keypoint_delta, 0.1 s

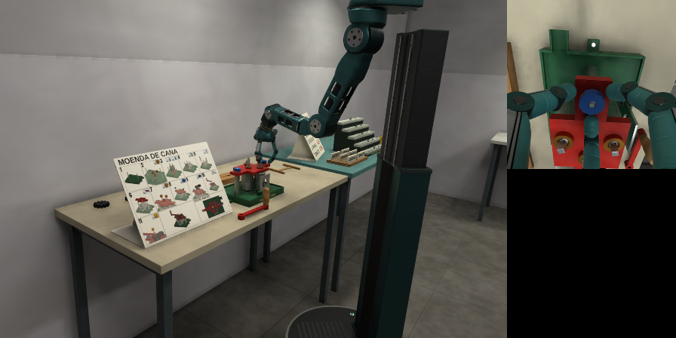R 66 430 1706, 0 100 1, 44 0 -90, 40, tips 0 -29 153, 24 14 153, -24 14 152. Base. Camera 576, 1 27 96, 100 -4 0

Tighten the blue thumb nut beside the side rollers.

R500500500503501495498501504t500504500i497498500m502499500 B500500500
